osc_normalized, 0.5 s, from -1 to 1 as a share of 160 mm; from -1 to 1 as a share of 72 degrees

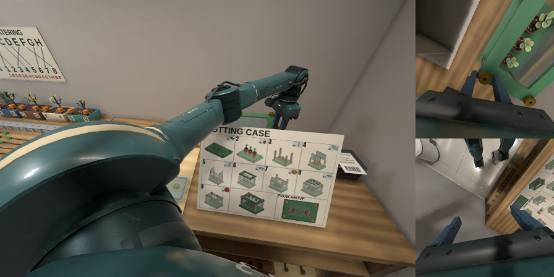R 329 -126 383, 0 0 -100, 0 100 0, 110. L 640 321 170, 0 0 -100, 46 89 0, 35. Base. Head 53 38. Camera 82 68 543, 47 62 -62, 80 -61 0

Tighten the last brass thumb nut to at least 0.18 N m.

[0.000, 0.000, 0.000, 0.000, 0.000, 0.000, -1.00, 0.000, 0.000, -0.001, -0.001, 0.000, -0.011, 1.00, 0.000, 0.000, 0.000, 0.000, 0.000]
